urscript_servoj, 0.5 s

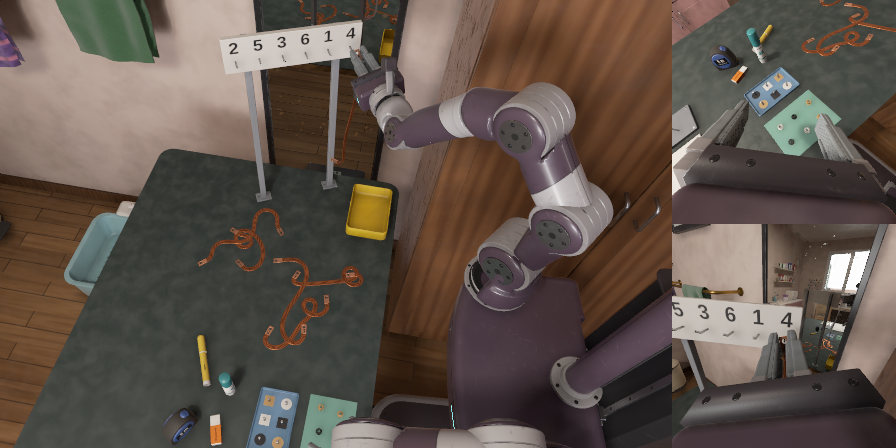R joints 41 -14 47 104 28 -54 147, 376 -578 519, 44 -90 4, -87 -42 25, 12. L joints 1 38 48 125 -28 -77 138, 352 95 132, 64 -43 -64, -73 -61 -32, 94. Torso joints 778. Camera 377 301 1181, 1 -56 -83, -100 -9 4
servoj([0.7197, -0.2370, 0.8213, 1.8236, 0.4902, -0.9418, 2.5703]) # right
rq_move(222) # right
servoj([0.0246, 0.6565, 0.8385, 2.1875, -0.4802, -1.3464, 2.4062]) # left
rq_move(0) # left
set_torso([0.778])

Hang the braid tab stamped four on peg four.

servoj([0.7235, -0.2203, 0.8274, 1.8094, 0.4810, -0.9503, 2.5842]) # right
rq_move(254) # right
